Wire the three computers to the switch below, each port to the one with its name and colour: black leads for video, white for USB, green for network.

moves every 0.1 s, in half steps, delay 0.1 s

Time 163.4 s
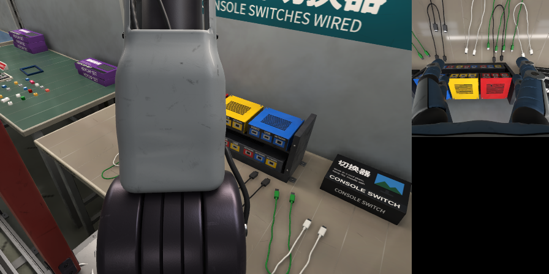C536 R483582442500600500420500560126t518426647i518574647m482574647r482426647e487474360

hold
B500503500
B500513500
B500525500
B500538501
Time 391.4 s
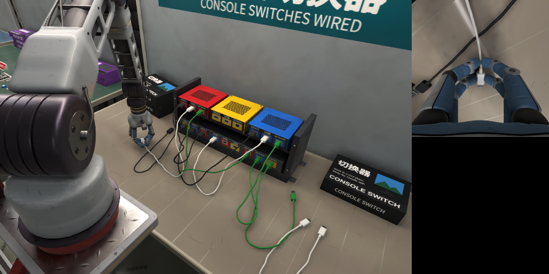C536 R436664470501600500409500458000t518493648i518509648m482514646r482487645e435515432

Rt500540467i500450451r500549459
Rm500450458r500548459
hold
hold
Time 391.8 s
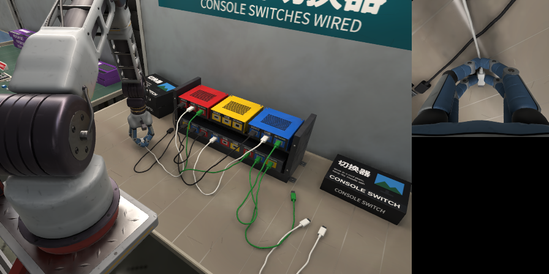C536 R436664470500600500409500458000t518495647i518505646m482514645r482488645e435515432

hold
hold
Rt500540466
Rt500539467
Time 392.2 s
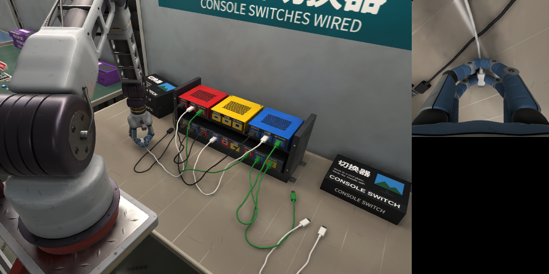C536 R436664470500600500409500458000t518496647i518505645m482514645r482488645e435515432

R499492497
R498472496
R492450483502504501500
R485438464500508500500
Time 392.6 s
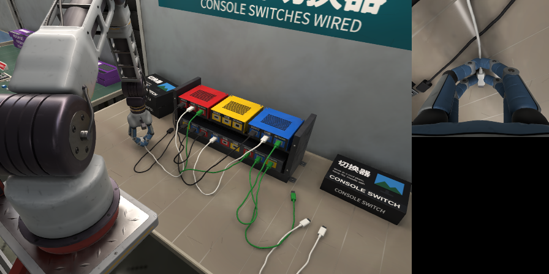C536 R435662470500600500409500458000t518496646i518505645m482513645r482488645e435513431

R477450437500514500500
R471474414500520500500
R470490399500526500500
R475492395499528502500
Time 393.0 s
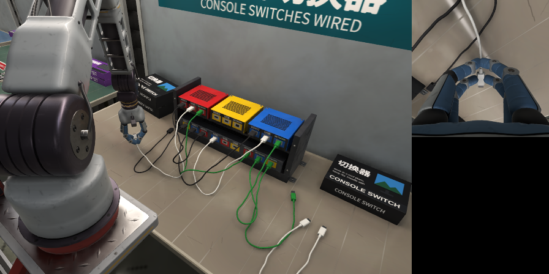C536 R431652457500600501405500468000t518496646i518505645m482513645r482488645e431500424

R493490397499530502500
R516490403498534499500
R538490413498536499500
R553490423500536500500
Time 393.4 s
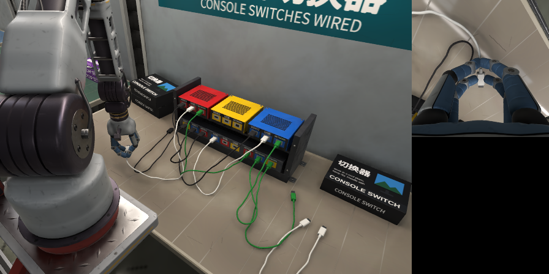C536 R429650434500600501400500490000t518496646i518505645m482513645r482488645e430494420

R567490431500536500500
R575490437497536501500
R581490443497538501500
R586488446500536500500
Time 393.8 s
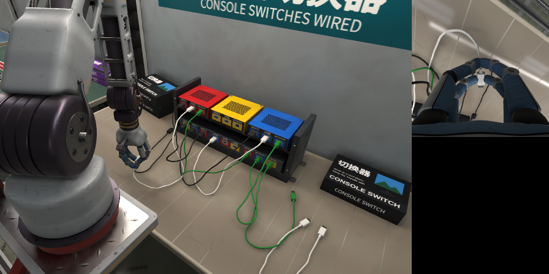C536 R443647418500600500402500518000t518496646i518505645m482513645r482488645e442490417

R592484455500534500500
R599478469498532499500
R601474488498528499500
R602470505501524498500
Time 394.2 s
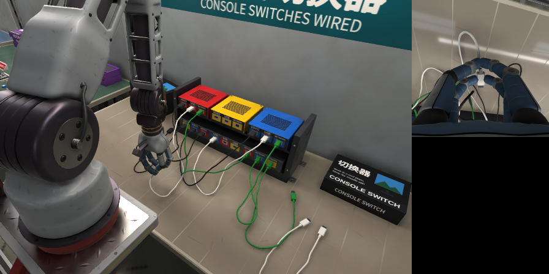C536 R463644409499600500410499543000t518496646i518505645m482513645r482488645e463487409

R601472521501520498500
R598478533500516500500
R592494549500512500500
R585512560500508500500
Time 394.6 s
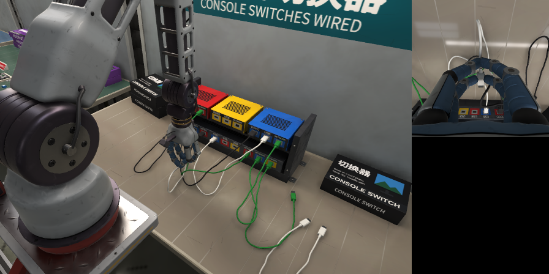C536 R485638412500600500418500557000t518496646i518505645m482513645r482488645e476482398

R568532568498504499500
R550544569
R534544561
R524532544
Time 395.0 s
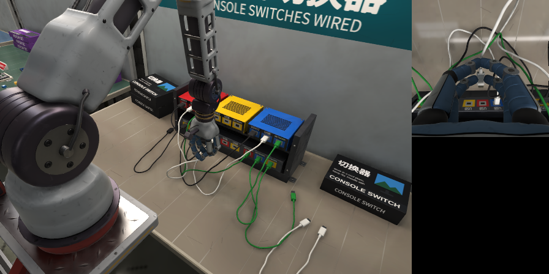C536 R500644426500600499420500560000t518496646i518505646m482513645r482488645e483491403

R512518525
R505508511
R501500503
hold
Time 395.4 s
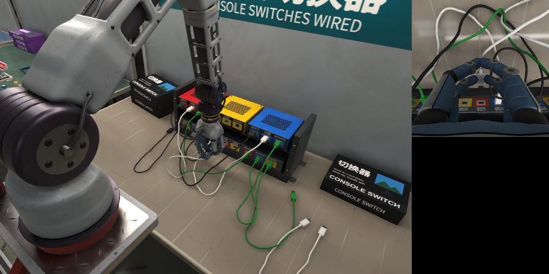C536 R504649433500600500420500560000t519497646i518505646m482513645r482488645e485497407

hold
hold
hold
hold
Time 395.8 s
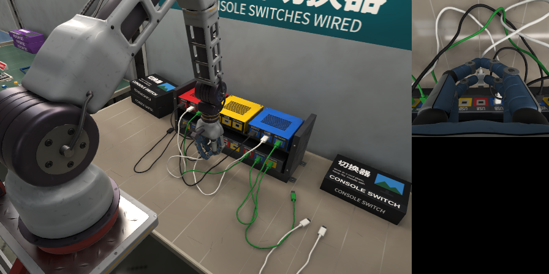C536 R503648433500600500420500560000t518497646i518505645m482513645r482488645e485497407

hold
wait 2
R498498499e501498498
Re502496501
Re503498502
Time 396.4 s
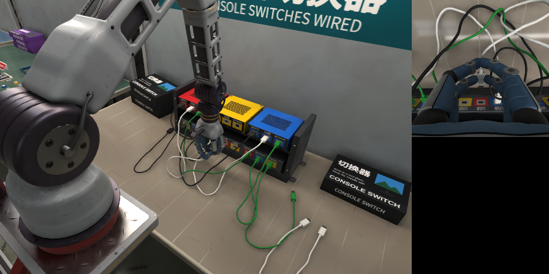C536 R503648432500600500420500560000t518497646i518505645m482513645r482488645e485497407

Re503500502
R499496497e502498501
Re503500499
Re499498497
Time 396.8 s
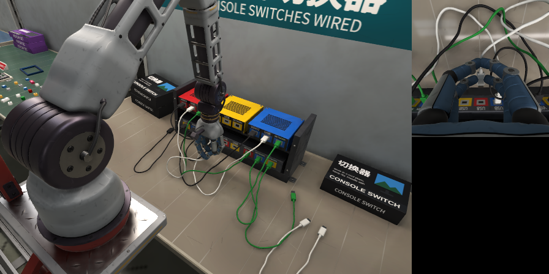C536 R504648433500600500420500560000t518497646i518505645m482513645r482488645e485497407

Re499498494
Re497502493
Re496504492
Re495504489
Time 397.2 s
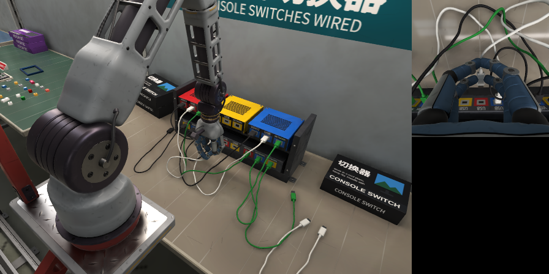C536 R503648433500600500420500560000t518497646i518505645m482513645r482488645e485497407

Re493504488
R500500500e495506489
Re496506492
hold
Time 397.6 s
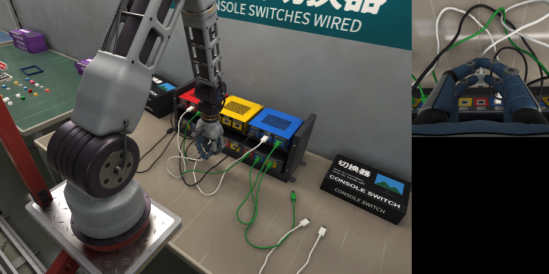C536 R503648433500600500420500560000t518497646i518505645m482513645r482488645e483498404

R502502501e499504497
R502502501e501502498
hold
hold
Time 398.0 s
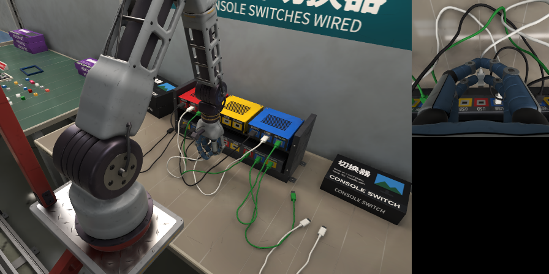C536 R504648433500600500420500560000t518497646i518505645m482513645r482488645e483498404

hold
hold
R508504510507500497500
R516506523513500494500
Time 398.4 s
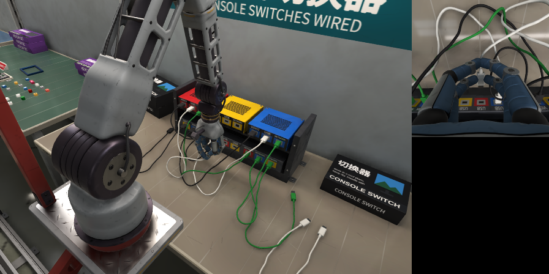C536 R504648433500600500420500560000t518497646i518505645m482513645r482488645e483498404

R526510534518500490500
R530512539522498488500
R524510533518498490500
R519504522512500493500
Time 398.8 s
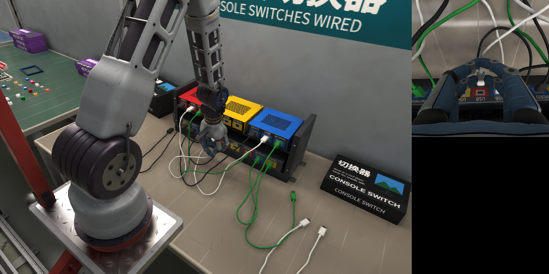C536 R509651440507599514420497559000t518497646i518505645m482513645r482488645e485500405

R513502513508500496500
hold
hold
R500500500
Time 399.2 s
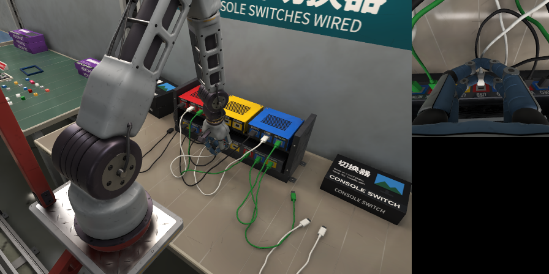C536 R512651443510598518420497559000t518497646i518505645m482513645r482488645e486501405

hold
hold
hold
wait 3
R499500504498498503500
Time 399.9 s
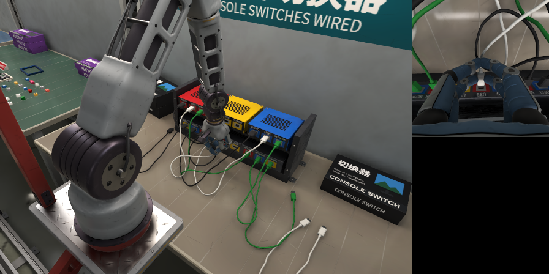C536 R512651443510598518419497559000t518497646i518505645m482513645r482488645e486501405

R499500504495498504500
R503502502489500505500
R503502502485500509500
R505500503485498509500
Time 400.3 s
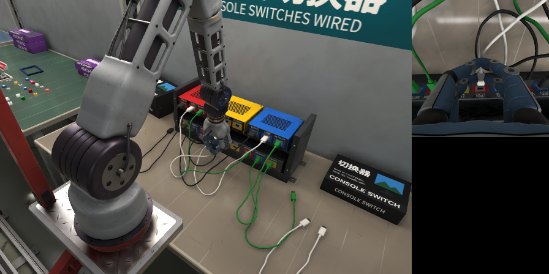C536 R512651443507599514419497559000t518497646i518505645m482513645r482488645e486502406

R503500502488498507500
R501500503492500504500
hold
R500500500
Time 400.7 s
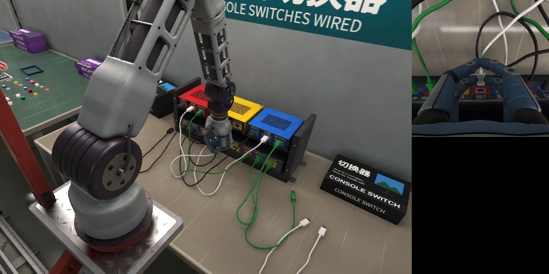C536 R512651444502600505419498558000t518497646i518505645m482513645r482488645e487503408

hold
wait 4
R504500505
R506500509500498500500
R507500507
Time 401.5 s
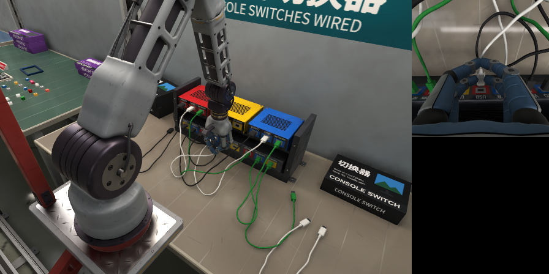C536 R512651444501600505419498558000t518497646i518505645m482513645r482488645e487504408

R506500506
R504500505
R504500505
R506500506
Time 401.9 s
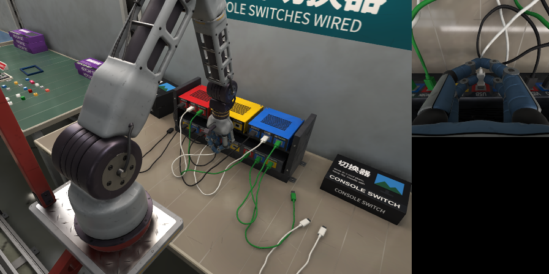C536 R514651445501600505418498558000t518497646i518505645m482513645r482488645e488504408

R504500508
hold
hold
R506498506
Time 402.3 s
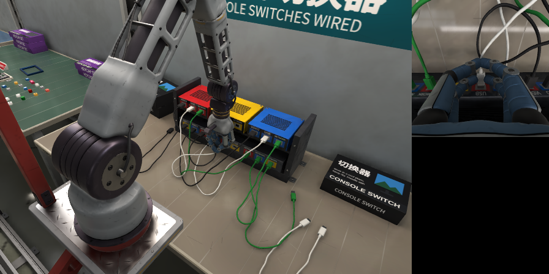C536 R514651446501600505418498558000t518497646i518505645m482513645r482488645e488504409

R506496509
hold
R506498509
hold
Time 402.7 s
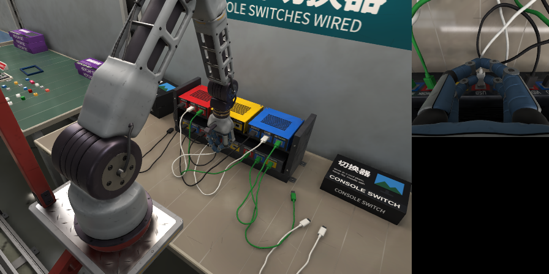C536 R514651446501600504418498558000t518497646i518505645m482513645r482488645e488504409

R506498509
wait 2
R508498513
R510498514
R512498515
R512498518
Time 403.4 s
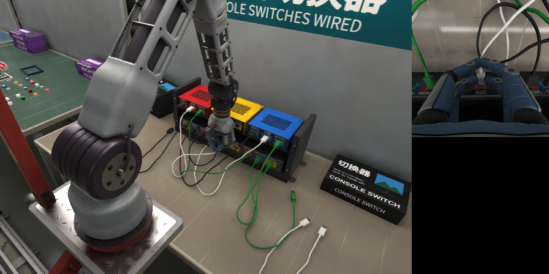C536 R514651446501600504418498558000t518497646i518505645m482513645r482488645e488505409

R516498520
R516496523
hold
hold
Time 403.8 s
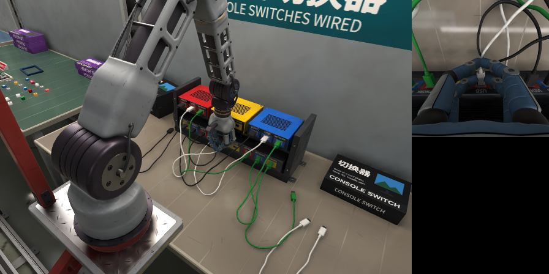C536 R515651447500600504418498558000t519497646i518505645m482513645r482488645e489505409

hold
R504498508t500535473i500454459m500453464r500545465
R500500500t500516488i500474482m500471484r500528485
R500500500t500492498i500504498m500497498r500502499
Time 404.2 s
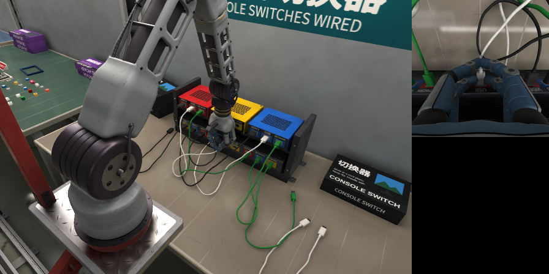C536 R515651447501600504419498558000t519497646i518505645m482513645r482488645e488505409

Rt500483500i500516501m500507501r500491501
Rt500483501i500519502m500508501r500491501
Rt500490502i500516503m500508502r500491502
Ri500506501m500503501r500497501
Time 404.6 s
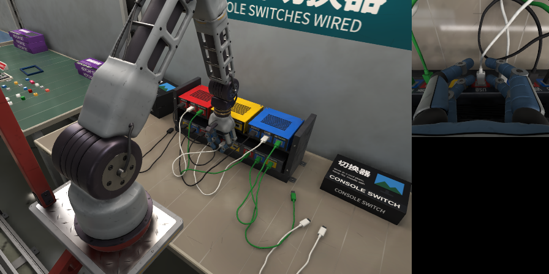C536 R515651447501600505418498558024t519479646i518519646m482520646r482480646e488505409

Ri500500501
Rr500501500
Ri500499500m500499500r500501500
R498496499
R494484491
R488466482
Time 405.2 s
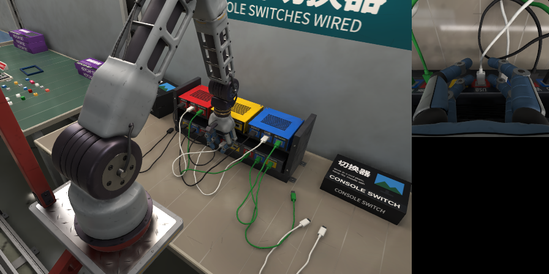C536 R515650447501600505418498558027t519479647i518521647m482521647r482479647e488504409

R485438478
R485414478
R488404475
R496406469
